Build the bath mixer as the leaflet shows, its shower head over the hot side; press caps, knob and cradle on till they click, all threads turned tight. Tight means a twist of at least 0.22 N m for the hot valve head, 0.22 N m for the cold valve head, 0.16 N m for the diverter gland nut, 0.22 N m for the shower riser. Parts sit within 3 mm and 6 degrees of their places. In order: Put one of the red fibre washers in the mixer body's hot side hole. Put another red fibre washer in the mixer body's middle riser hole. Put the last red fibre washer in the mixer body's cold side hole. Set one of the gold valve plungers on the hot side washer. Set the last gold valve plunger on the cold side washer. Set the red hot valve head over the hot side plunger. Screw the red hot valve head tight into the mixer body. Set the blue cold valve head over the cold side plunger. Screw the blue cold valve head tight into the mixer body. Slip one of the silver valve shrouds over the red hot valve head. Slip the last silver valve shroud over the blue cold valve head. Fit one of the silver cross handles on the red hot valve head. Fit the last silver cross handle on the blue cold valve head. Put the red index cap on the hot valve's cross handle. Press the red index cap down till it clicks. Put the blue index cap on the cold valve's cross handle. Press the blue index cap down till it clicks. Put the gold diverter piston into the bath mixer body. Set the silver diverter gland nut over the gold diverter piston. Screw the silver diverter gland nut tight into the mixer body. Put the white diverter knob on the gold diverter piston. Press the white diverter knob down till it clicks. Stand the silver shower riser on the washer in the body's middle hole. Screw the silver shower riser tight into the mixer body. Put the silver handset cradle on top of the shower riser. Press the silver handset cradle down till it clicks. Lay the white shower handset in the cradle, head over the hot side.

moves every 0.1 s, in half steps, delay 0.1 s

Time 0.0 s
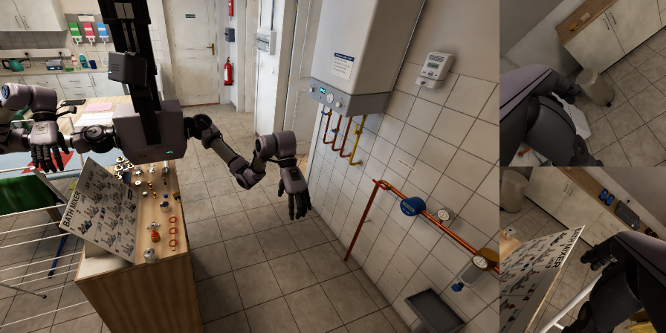C535 R331621428500600500533500405096t515488623i526605624m505606625r484606622l460602603e255616453 L535645400500600500467500595096t515512623i526395624m505394625r484394622l460398603e501662462

hold
R500498500e500498500 L500498500
R500492500e500492500 L500492500e500492500
R500482500e500482500 L500482500e500482500
R500472500e500472500 L500472500e500472500
R500464500e501464497 L500464500e500464500
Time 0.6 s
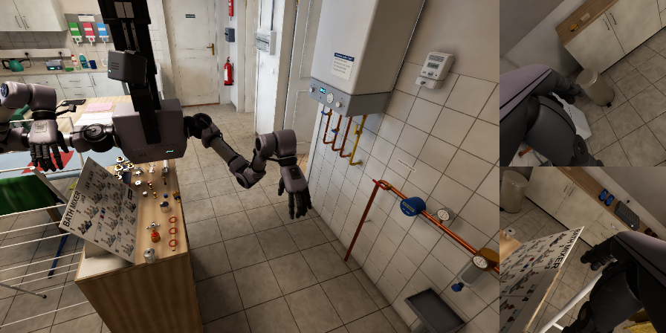C535 R331618428500600500533500406096t515488623i526605624m505606625r484606622l460602603e254613453 L535643400500600500467500595096t515512623i526395624m505394625r484394622l460398603e500658462

R500458500e497452511 L500458500e500458500
R502450499e492434538 L500450500e500452496
R500448500e492432542 L500450500e500452496
R500452500e497446520 L500452500e501454497
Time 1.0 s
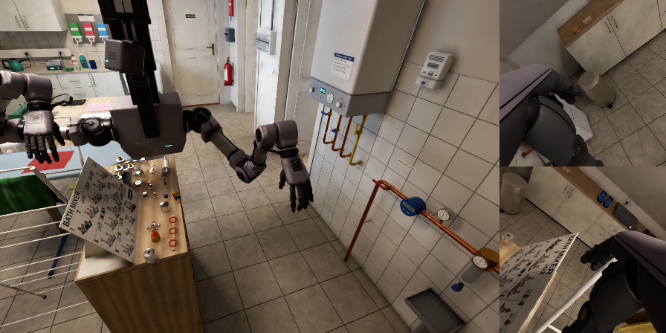C535 R331609428500600500533500406096t515488623i526605624m505606625r484606622l460602603e253600459 L535633400500600500467500595096t515512623i526395624m505394625r484394622l460398603e500649461

R502458499e501460497 L500458500e500458500
R502458499e502460495 L500458500e500458500
R501458502e499458498 L500460500e500458500
R501456502e499456503 L500456500e500456500
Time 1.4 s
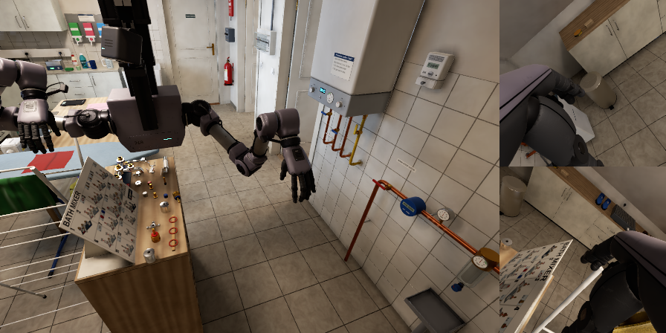C535 R331599428500600500533500406096t515488623i526605624m505606625r484606622l460602603e253591459 L535624401500600500467500595096t515512623i526395624m505394625r484394622l460398603e501640461

R500454500e499452507 L500456500e500456500
R500456500e500458500 L500456500e500456500
R500456500e500456500 L500456500e500456500
R500458500e502460495 L500458500e500458500
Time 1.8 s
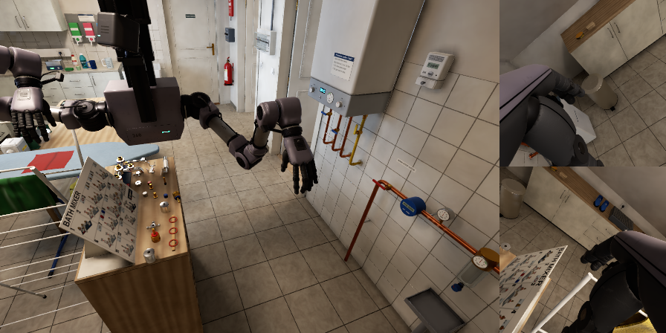C535 R331591428500600500533500405096t515488623i526605624m505606625r484606622l460602603e253584460 L535616401500600500467500595096t515512623i526395624m505394625r484394622l460398603e500633461

R500460500e501462493 L500460500e500460500
R500458500e500458500 L500458500e500458500
R500458500e499456503 L500458500e500458500
R500460500e500460496 L500460500e500458500
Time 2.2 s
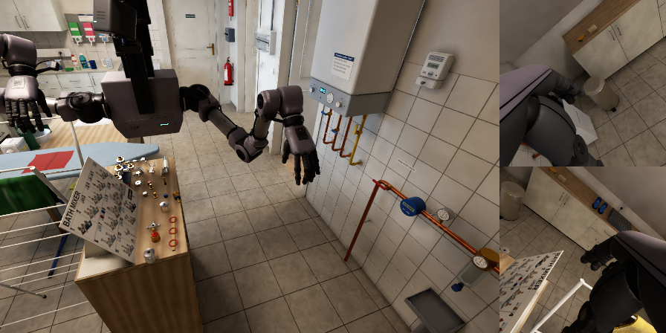C535 R331582428500600500533500406096t515488623i526605624m505606625r484606622l460602603e253575459 L535607400500600500467500595096t515512623i526395624m505394625r484394622l460398603e500624461

R502458499e501458497 L500458500e500458500
R500456500e500456500 L500456500e500456500
R500456500e499454503 L500456500e500456500
R500458500e500460496 L500460500e500458500
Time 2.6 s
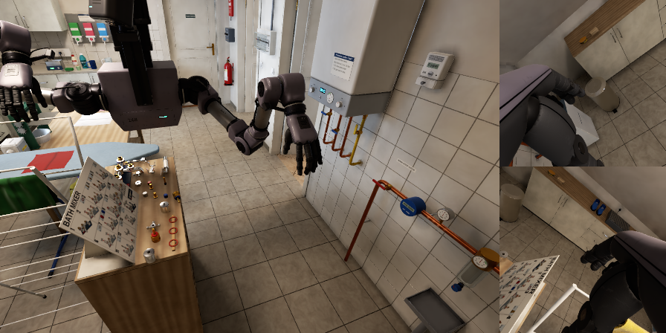C535 R331573428500600500533500405096t515488623i526605624m505606625r484606622l460602603e253566459 L535598401500600500467500595096t515512623i526395624m505394625r484394622l460398603e500615461

R500458500e500458500 L500458500e500458500
R500456500e500456504 L500456500e500456500
R500458500e500458500 L500456500e500458500
R500458500e500460496 L500458500e500458500
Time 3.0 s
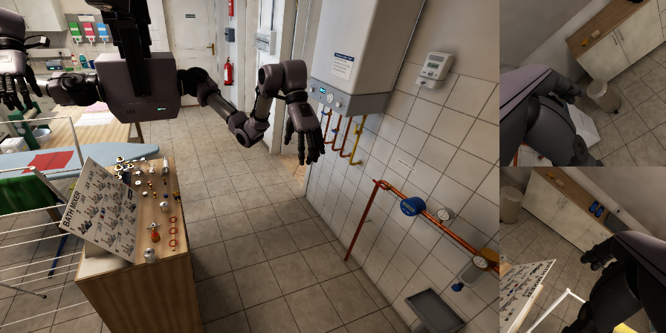C535 R331564428500600500533500406096t515488623i526605624m505606625r484606622l460602603e253557460 L535589400500600500467500595096t515512623i526395624m505394625r484394622l460398603e500606461

R500460500e502462495 L500462500e500460500
R500460500e501462493 L500460500e501460502
R500466500e505476470 L500466500e500464504
R500474500e509490452 L500474500e501470506
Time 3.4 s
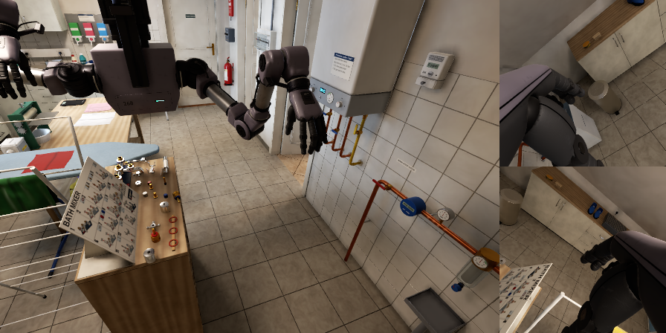C535 R331555428500600500533500405096t515488623i526605624m505606625r484606622l460602603e254548457 L535579400500600500467500595096t515512623i526395624m505394625r484394622l460398603e500595461

R500484500e507494470 L500484500e500482504
R500492500e502494495 L500492500
Re498496505
hold
